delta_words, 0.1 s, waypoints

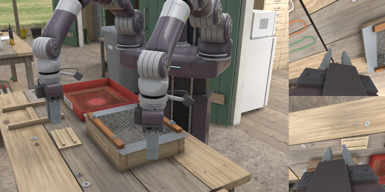R -290 399 891, 0 100 -1, -53 1 85, 34. L 19 399 688, -1 100 -1, 3 1 100, 34. Base. Camera 532, 0 34 94, 100 0 0

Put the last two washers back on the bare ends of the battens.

R right 2 up 1 away 1 cw 1 L right 2 up 1 away 1 cw 1 B510493437
